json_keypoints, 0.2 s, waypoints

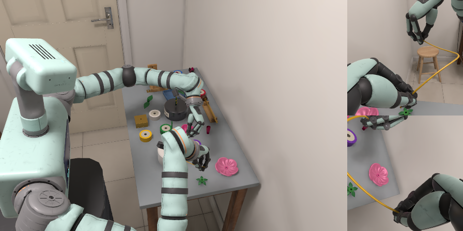R 530 -97 1015, 10 -15 -98, 87 49 1, 0, tips 11 36 104, 17 40 105, 3 39 105. L 534 71 998, -51 -35 -79, -52 85 -4, 0, tips 12 -38 105, 18 -42 105, 4 -38 105. Base. Camera 304 -633 1754, 18 73 -67, 97 -22 1
{"right": {"points": [518.0, -78.3, 1132.6, 520.9, -101.8, 1014.6, 538.3, -91.9, 1014.7], "thumb": [11.3, 35.9, 103.7], "index": [17.3, 39.8, 104.7], "middle": [3.3, 38.8, 104.6]}, "left": {"points": [595.2, 112.2, 1092.3, 529.1, 79.1, 997.3, 539.5, 62.0, 998.1], "thumb": [12.1, -37.7, 105.0], "index": [17.6, -42.2, 105.5], "middle": [3.8, -37.5, 105.0]}, "base": [0.0, 0.0, 0.000]}

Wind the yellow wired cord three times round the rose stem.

{"right": {"points": [528.7, -86.0, 1132.1, 531.7, -109.0, 1014.0, 549.1, -99.2, 1014.2], "thumb": [13.7, 44.9, 100.5], "index": [16.6, 32.9, 102.0], "middle": [3.7, 37.1, 103.3]}, "left": {"points": [605.6, 104.9, 1093.0, 539.9, 71.8, 997.7, 550.3, 54.7, 998.6], "thumb": [13.8, -50.3, 100.6], "index": [16.5, -32.0, 102.1], "middle": [4.0, -34.1, 103.2]}, "base": [-9.9, 7.1, 0.000]}
